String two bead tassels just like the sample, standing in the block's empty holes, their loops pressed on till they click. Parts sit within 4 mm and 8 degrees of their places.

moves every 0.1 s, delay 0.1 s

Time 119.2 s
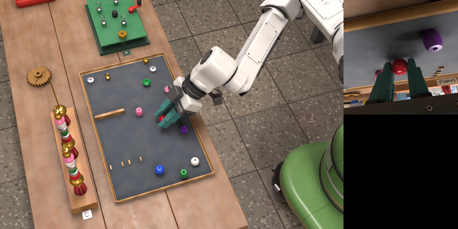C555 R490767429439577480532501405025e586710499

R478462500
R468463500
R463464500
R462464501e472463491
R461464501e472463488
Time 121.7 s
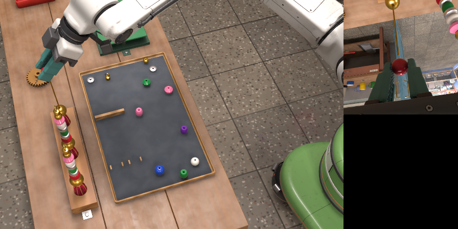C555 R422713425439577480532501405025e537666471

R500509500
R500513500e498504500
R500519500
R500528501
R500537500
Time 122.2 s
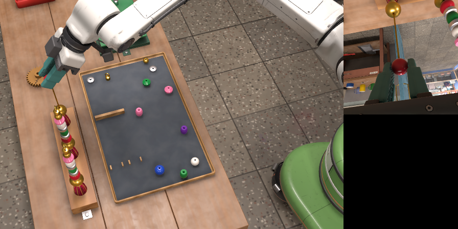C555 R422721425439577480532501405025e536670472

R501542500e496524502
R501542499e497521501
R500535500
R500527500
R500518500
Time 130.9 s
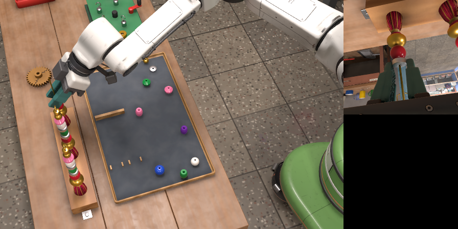C555 R422740425439577480531500405021e535682473

hold
hold
hold
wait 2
Re500507501
Re501523503
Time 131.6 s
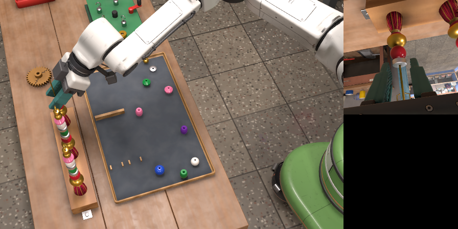C555 R422740425439577480531500405032e535682473

R500500500e501535503
Re501537501
Re501538498
Re500538495
Re500538492
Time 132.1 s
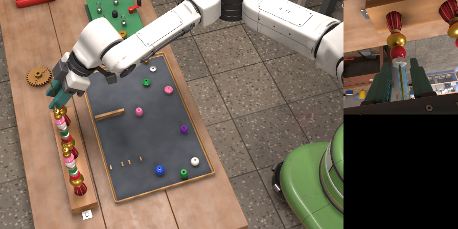C555 R422740425439577480531500405032e535698474

Re499538489
Re499536486
Re498534483
Re498532481
Re497530479
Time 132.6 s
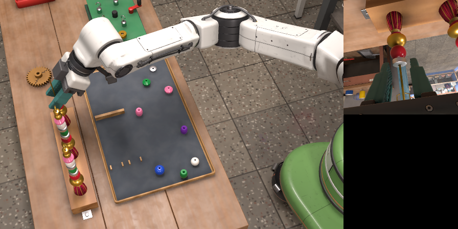C555 R422740425439577480531500405032e535717467

Re497528478
Re496526476
Re496523475
Re496520474
Re495518473
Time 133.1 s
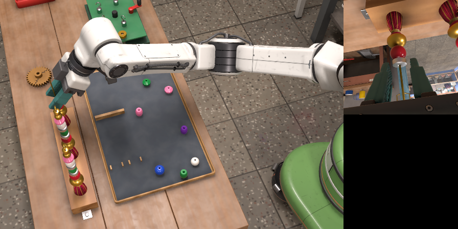C555 R422740425439577480531500405032e533734452

Re495516472
Re495514472
Re495512473
Re495510473
Re495507472
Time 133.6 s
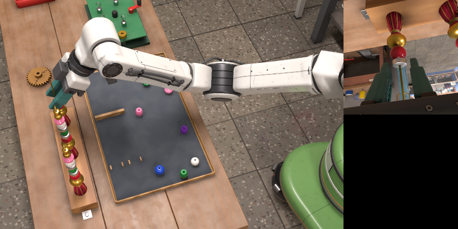C555 R422741425439577480531500405032e530741438

Re495505472
Re495504473
R502500501e496504477
R508498502e501506487
R516497504
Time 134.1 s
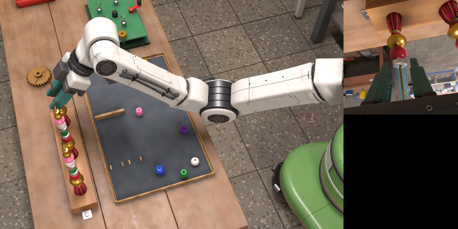C555 R423741425439577480531500405032e528743427

R525497505500502500500
R532500502500505500500
R533503495500511500500
R531507489500516500500
R530510485500518500500
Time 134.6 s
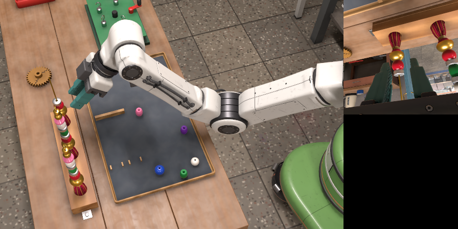C555 R437741426437576487520500402032e535752424

R530510484500518500500
R530510483500518499500
R531510483500519499500
R531510483500519500500
R531510483500519500500
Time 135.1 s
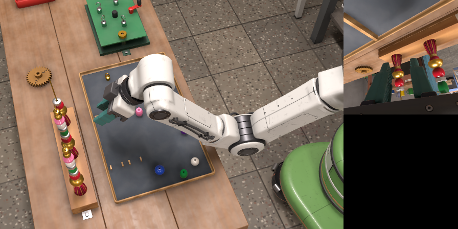C555 R455747417437577511483500401032e548765412

R531510483500518500500
R531510483500518500500
R532511484500519500500
R531510484500518500500
R527509486501516499500
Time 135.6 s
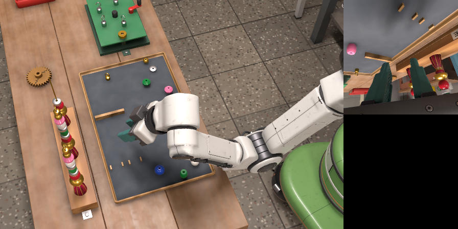C555 R472752408443576531451499413032e558771404

R524507487500514499500e511504484
R523508487500513500500e515504473
R524508487500513500500e518503466
R525508487500514499500e519502465
R526507487500515500500e520500466
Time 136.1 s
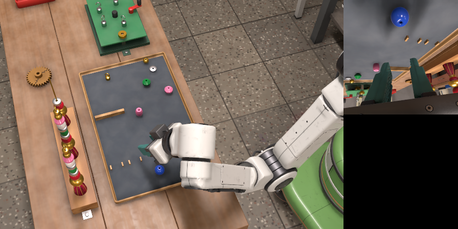C555 R484756402452577543433500426032e564773394

R526508486501515500500e521500467
R528509485501516500500e522498468
R530509484500517500500e524496467
R528509485500515499500e523495471
R522507488500512499500e518496478
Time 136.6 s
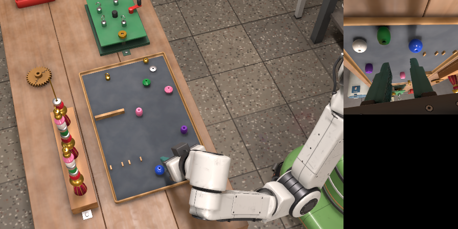C555 R499761395466576555414499449032e576772377

R514504493500508500500e511497486
R506502497
hold
R500499500
hold
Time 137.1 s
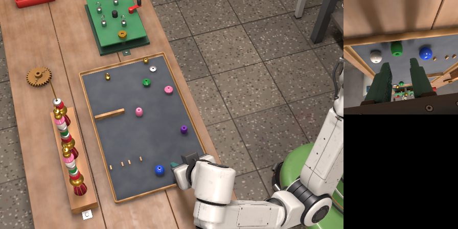C555 R504763392472576558410500457032e582771371

hold
R500507500e505501499
R500514501e510502499
R501517501e512502499
R501515500e510501499
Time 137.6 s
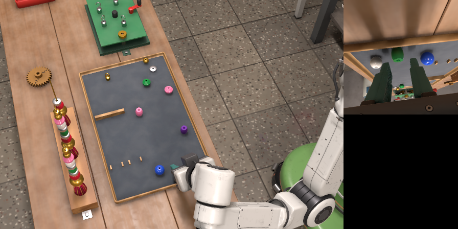C555 R504766392472576558410500457032e584772370

R500510500e507500498
R500505500500500500484e504499496
R500502500e503498495
Re502498495
hold
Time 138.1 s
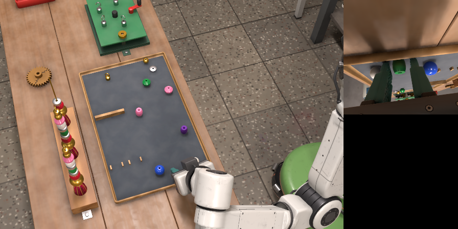C555 R504770392472576558410500457032e588772368

hold
R500500500
hold
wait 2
R500492500e499494490
R499483501e498488479
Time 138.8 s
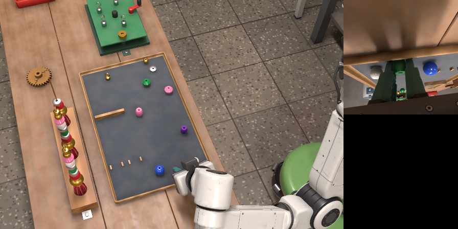C555 R504770392472576558410500457019e588771367

R495474503500498500500e494481470
R489468506500494500500e490476467
R480469511500489500500e485476472
R472473516500484500500e479482484
R468476518501481500500e473486493
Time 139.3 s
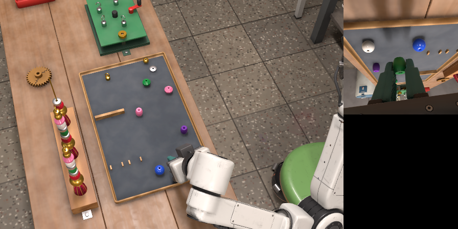C555 R499757395467577555414500449019e584761354

R467476517501480500500
R466476517500480501500
R466477518500480501500
R467477518500481500500
R467477517500481500500
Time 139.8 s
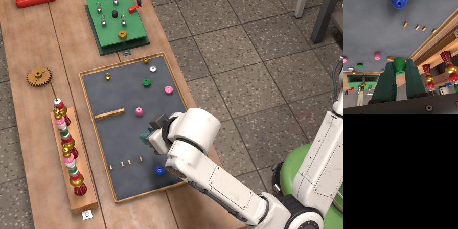C555 R481745404450577540437500422019e567753352

R467477517500481501500
R467477517500480501500
R467476517500480500500
R468477517500481500500
R468477517500481501500
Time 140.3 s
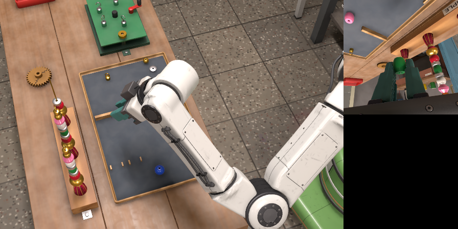C555 R463732413440577521468500405019e545739356

R469477517500481501500
R469476516500480500500
R469476516500480500500
R469477516499481500500e470464530
R469479515499482500500e473463532
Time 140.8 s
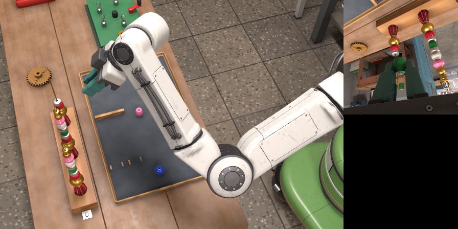C555 R446720422436577498504501400019e526722370

R469482511500483500500
R469487507500485501500
R469493501500491501500
R471498497
R476501494
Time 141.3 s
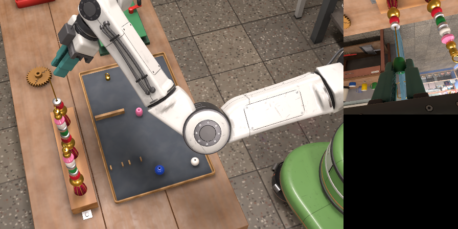C555 R428712427439577480532500405019e514706387

R482502495
R490501496
hold
hold
hold
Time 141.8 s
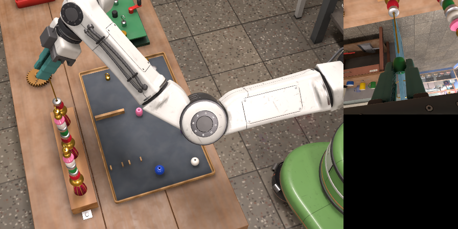C555 R421712425439577480531500405019e514704388

R501504500
R501508500
R501509500
R500509500
R500515500
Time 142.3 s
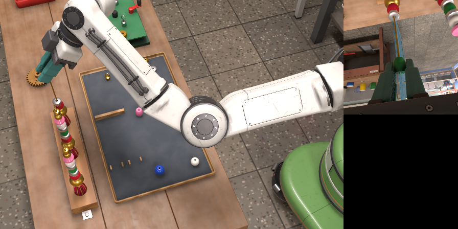C555 R421715425439577480531500405019e514706388

R500522500
R500531500
R501537500e507522496
R501535500e506519497
R500528500e505515498
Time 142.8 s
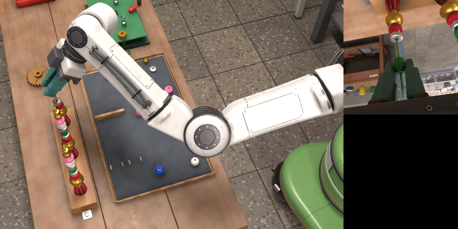C555 R421731425439577480531500405019e516715387

R500519501
R500512500500500500511
R500505500
R500502500
R501501500
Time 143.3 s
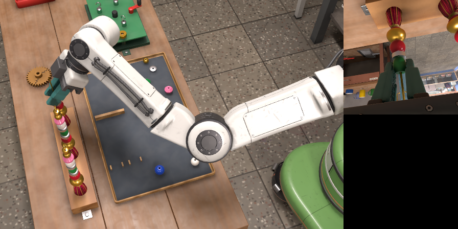C555 R421738425439577480531500405024e518720386

hold
hold
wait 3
R507498502
R515498505
R526499511
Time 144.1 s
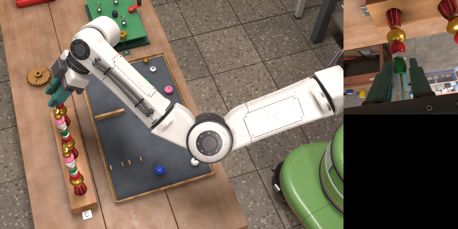C555 R422738426439577480531500405030e518721386

R534502518
R537507526500498500500
R537514531500497500500e504514509
R538518535500497499500e503513513
R538518536500497499500
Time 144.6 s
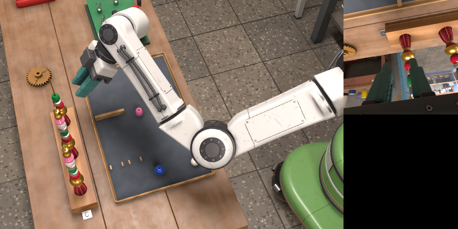C555 R439741436439576479533500406030e521728386

R537518536500497500500
R537518535500497500500
R537519535
R537519536500498500500e501507522
R537518536500497500500e490487516
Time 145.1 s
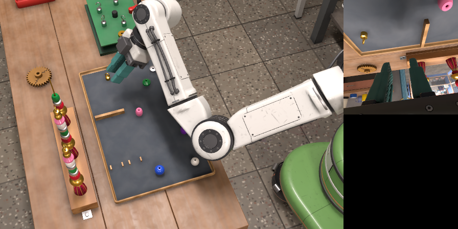C555 R459751455440577476538500407030e524736397

R536517535500497500500e483471515
R533517531500497499500e484470518
R530515528500498499500e488476521
R522511520500498499500e492484518
R514506513e496492513
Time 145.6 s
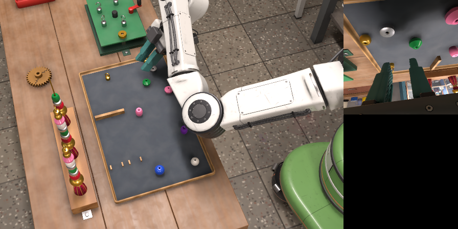C555 R478760473441576473542500409030e517726406

R507503506e499497506
hold
hold
hold
R499506501e499498500
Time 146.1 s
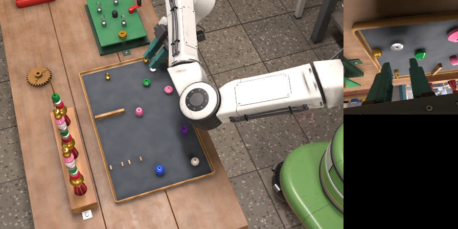C555 R481762477442577472543500410030e516724409

R499514501e497493500
R500517500e497492500
R500515500e497492501
R500510500e497492501
R500505500500500500488e498494501
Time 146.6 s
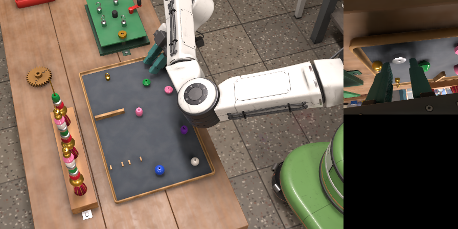C555 R481769477442577472543500410030e515721410

R500502500e499496501
hold
hold
hold
hold
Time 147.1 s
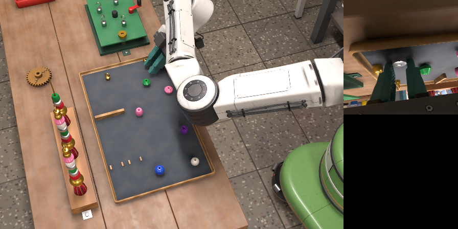C555 R481770477442577472543500410022e515719410

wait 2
R500493500e497490500
R500485499e493477499
R497474497e491466498
R492467493e491458494
R484465484500501500500e493457485
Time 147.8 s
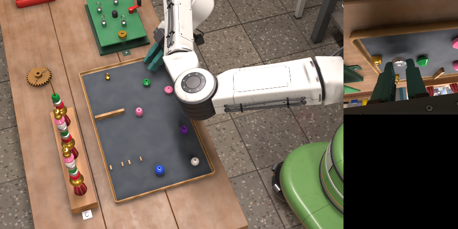C555 R481764476442577472543500410021e512710410

R476466476500502500500e497467475
R472468472500502499500e500476470
R471468471500502500500e501478468
R471469471500502500500e502479470
R471469471500503500500
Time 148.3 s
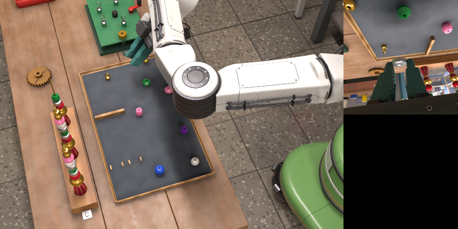C555 R468747464441577474540500408021e511693397

R470468471
R471471471500502500500
R471469471500502501500e507483477
R471469471500502501500e507482480
R471469471500503500500e507484482
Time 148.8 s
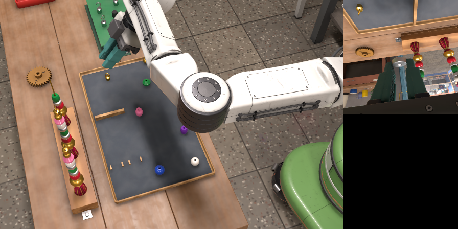C555 R451729447440577477536500407021e515682381

R471470471500503500500e506487485
R470470472e505494488
R470474474500502501500e504496491
R472482478
R473488482500501500500
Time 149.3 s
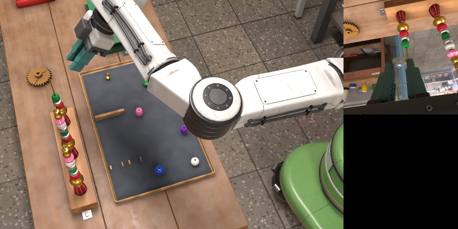C555 R437715433439577479532500405021e517679376

R474494486500501500500
R476498489
R480500493
R485501495
R492501497
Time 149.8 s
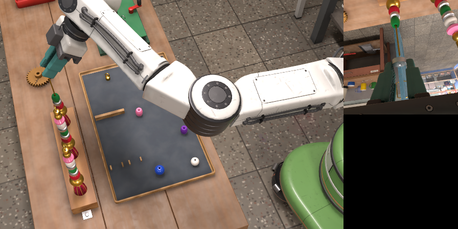C555 R424712426439577480531500405021e516679378

hold
hold
R501503500
R501506500
R501508500
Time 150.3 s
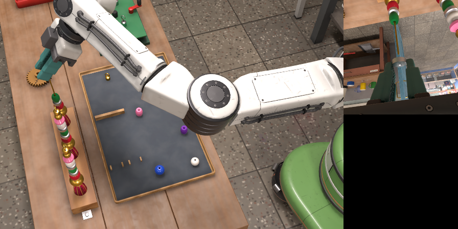C555 R422713425439577480531500405021e516680379

R501508501
R501511500e500501499
R500515500e500503499
R500522500
R500529500
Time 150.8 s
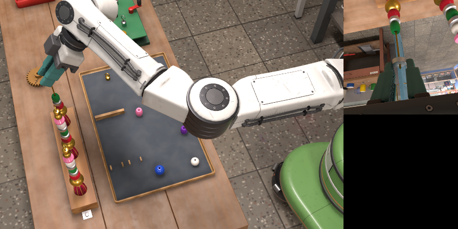C555 R422721425439577480531500405021e516683378

R500528500
R501522500
R501515500
R500510500500500500511
R500505500
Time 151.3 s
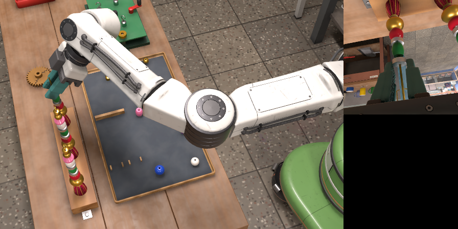C555 R422732425439577480531500405021e516689378

R500502500
hold
hold
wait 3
R507499502
R515498504
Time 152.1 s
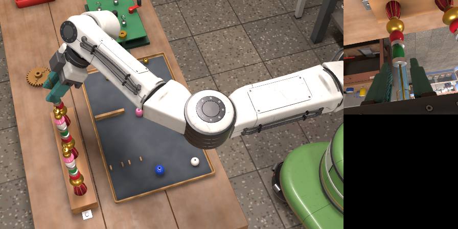C555 R422733425439577480531500405032e516690378

R525498505e504495488
R533500504
R540506497
R544513489
R546517484
